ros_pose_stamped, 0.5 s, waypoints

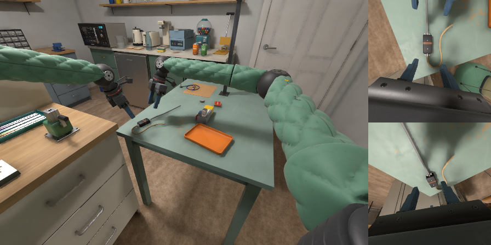R 880 -198 102, -9 40 -91, -98 -22 0, 56. L 835 -72 100, 5 -33 -94, -99 -15 1, 56. Camera 144 -40 484, 75 -35 -57, -42 -91 0
right_pose: {position: {x: 0.8799, y: -0.1979, z: 0.1018}, orientation: {x: -0.763, y: 0.611, z: 0.164, w: 0.130}}
right_gripper: {position: 0.0560}
left_pose: {position: {x: 0.8354, y: -0.0719, z: 0.1003}, orientation: {x: 0.749, y: -0.641, z: 0.127, w: 0.112}}
left_gripper: {position: 0.0560}

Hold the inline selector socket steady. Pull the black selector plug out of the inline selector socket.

right_pose: {position: {x: 0.8805, y: -0.1784, z: 0.0696}, orientation: {x: -0.802, y: 0.553, z: 0.187, w: 0.129}}
left_pose: {position: {x: 0.8464, y: -0.0878, z: 0.0718}, orientation: {x: 0.806, y: -0.561, z: 0.157, w: 0.108}}
